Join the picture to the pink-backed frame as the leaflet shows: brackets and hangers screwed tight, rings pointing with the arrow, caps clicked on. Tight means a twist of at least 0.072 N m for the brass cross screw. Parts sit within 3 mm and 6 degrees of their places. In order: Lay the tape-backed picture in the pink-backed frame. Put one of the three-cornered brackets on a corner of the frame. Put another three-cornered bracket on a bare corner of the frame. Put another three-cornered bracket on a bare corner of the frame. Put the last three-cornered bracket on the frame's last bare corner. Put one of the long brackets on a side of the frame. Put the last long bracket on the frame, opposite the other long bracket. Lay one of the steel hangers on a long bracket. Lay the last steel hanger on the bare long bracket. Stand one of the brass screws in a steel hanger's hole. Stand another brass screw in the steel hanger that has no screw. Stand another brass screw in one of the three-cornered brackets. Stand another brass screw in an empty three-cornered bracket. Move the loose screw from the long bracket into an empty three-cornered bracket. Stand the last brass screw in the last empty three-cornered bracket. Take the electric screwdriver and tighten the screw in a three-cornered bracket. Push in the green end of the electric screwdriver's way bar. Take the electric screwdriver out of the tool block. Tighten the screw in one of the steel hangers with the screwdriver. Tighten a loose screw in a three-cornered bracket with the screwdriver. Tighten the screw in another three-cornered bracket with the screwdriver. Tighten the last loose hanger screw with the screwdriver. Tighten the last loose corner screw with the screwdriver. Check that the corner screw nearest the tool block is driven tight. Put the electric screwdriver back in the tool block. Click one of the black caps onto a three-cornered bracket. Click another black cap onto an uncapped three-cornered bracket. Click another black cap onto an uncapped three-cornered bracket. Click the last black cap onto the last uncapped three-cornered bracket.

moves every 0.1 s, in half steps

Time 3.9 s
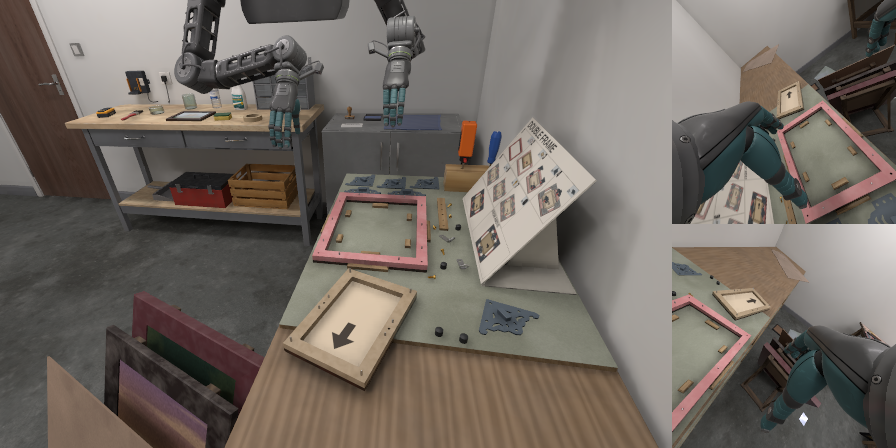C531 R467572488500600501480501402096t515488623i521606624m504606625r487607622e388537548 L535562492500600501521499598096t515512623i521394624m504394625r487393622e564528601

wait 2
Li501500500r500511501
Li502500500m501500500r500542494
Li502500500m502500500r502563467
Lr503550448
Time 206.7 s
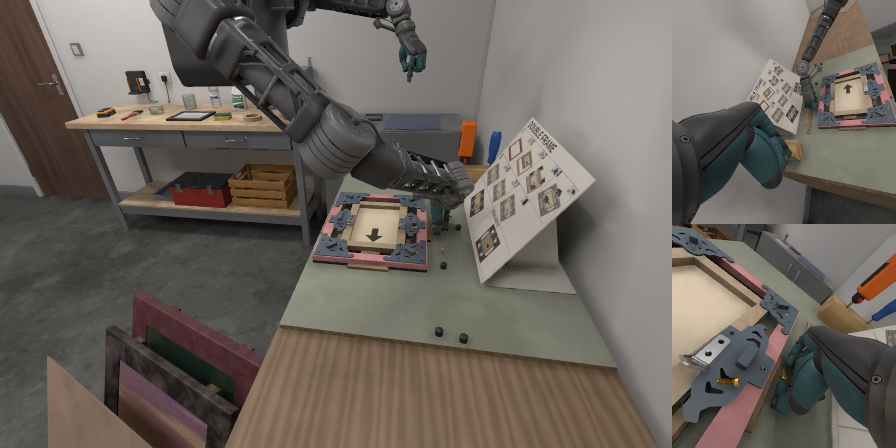C531 R565636461499600500517500599014t518526606i518567607m506543574r490540566e499547392 L558549558500600500460500592000t521456580i517452625m506456575r490460566e472485619

Rt499500500i499501501
hold
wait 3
Rt500503500i500497500
Rt501505500i501495500
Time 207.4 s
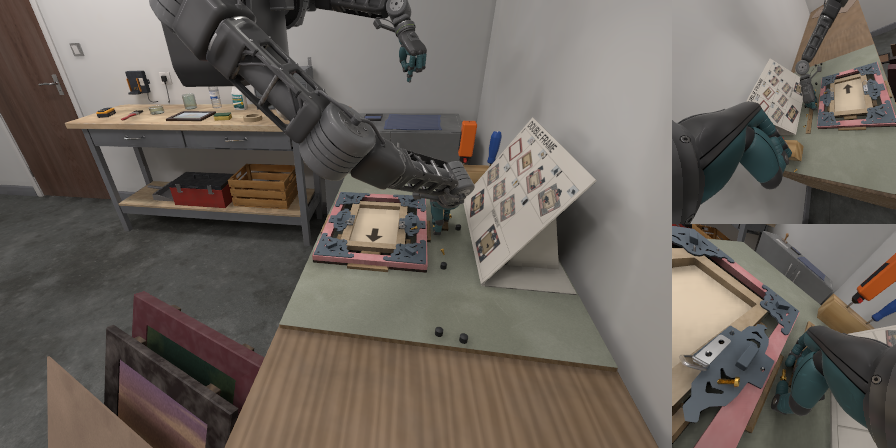C531 R565636461499600500516500599013t517527606i517567608m506543574r490540566e499547392 L558550558500600500460500592000t521456580i517452625m506456575r490460566e472485619

hold
R498500499i500495500
Ri500495500
Rt500502500
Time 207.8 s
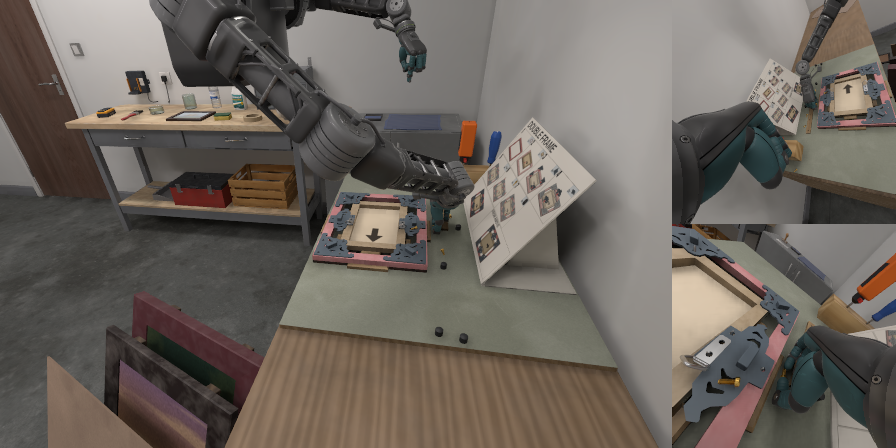C531 R564636461499600500517501599006t518531606i518561608m506543574r490540566e499547392 L558550558500600500460500592000t521456580i517452625m506456575r490460566e472485619

Rt499500500i500499500
R500502500t500501499i500498499m500500499r500500499
R500504500t501502498i501497498m500500497r500500497
hold
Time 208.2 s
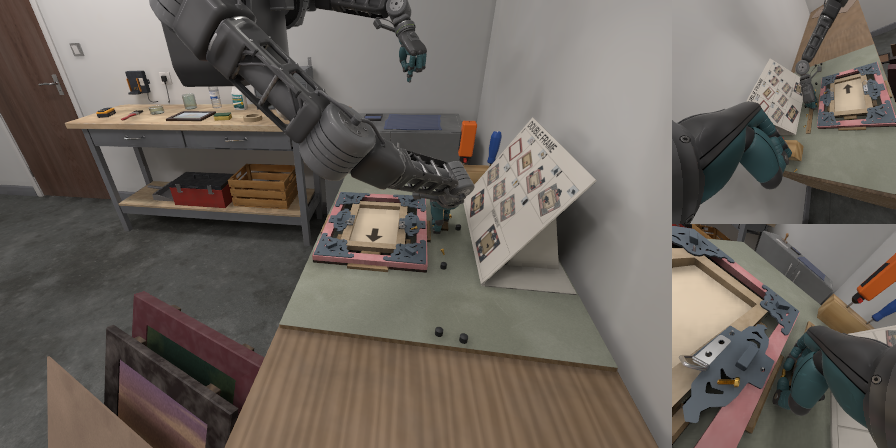C531 R565636461499600500517500599005t518531606i518560607m506543573r490540565e499547392 L558549558500600500460500592000t521456580i517452625m506456575r490460566e472485619

Rt500503499i500496499m500500497r500500497
Rm500500497r500500497
Rm500500497
Ri501496499m500500497r500501497
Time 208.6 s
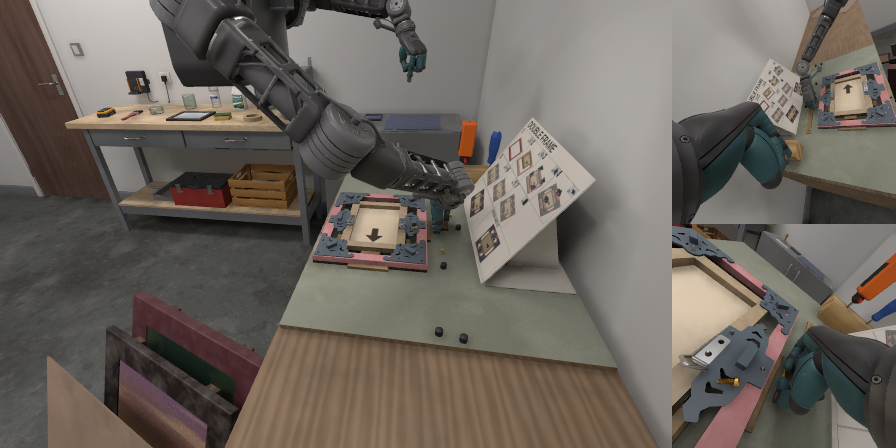C531 R565636461499600500517500599005t518532606i518560608m506543569r490540561e499547392 L558550558500600500460500592000t521456580i517452625m506456575r490460566e472485619

hold
Rm500500497r500501498
hold
R498502499m500501498r500501499
